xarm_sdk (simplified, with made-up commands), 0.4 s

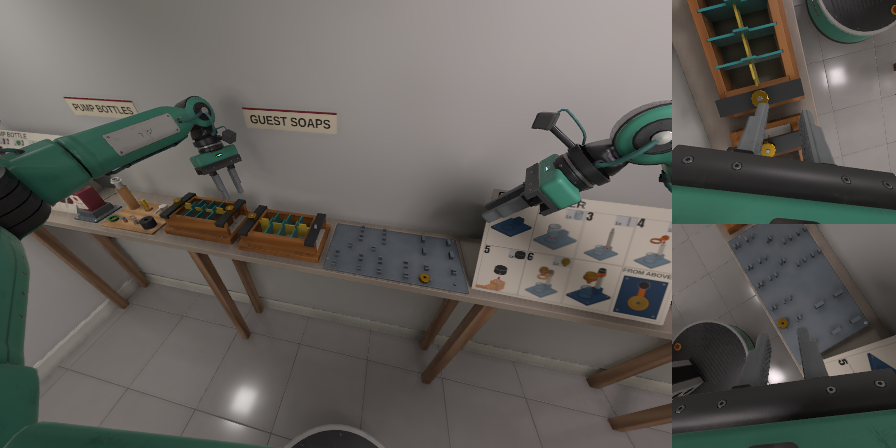R 520 -277 1080, 27 48 -84, 87 -49 0, 29. L 668 348 999, -18 -25 -95, -85 53 1, 33. Base. Camera 139 7 1350, 76 6 -65, 8 -100 0
right.set_servo_cartesian([520.4, -276.6, 1079.7, 179.7, -33.3, 60.6])
right.set_gripper_position(223)
left.set_servo_cartesian([667.9, 347.5, 999.4, 179.1, -18.0, -121.8])
left.set_gripper_position(256)
base.move(0.0, 0.0, 0.0)

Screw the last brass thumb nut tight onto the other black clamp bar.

right.set_servo_cartesian([525.0, -254.4, 1045.3, 180.0, -24.3, 74.5])
right.set_gripper_position(254)
left.set_servo_cartesian([655.5, 360.2, 1017.3, 179.3, -27.2, -106.2])
base.move(0.0, -0.1, 0.0)
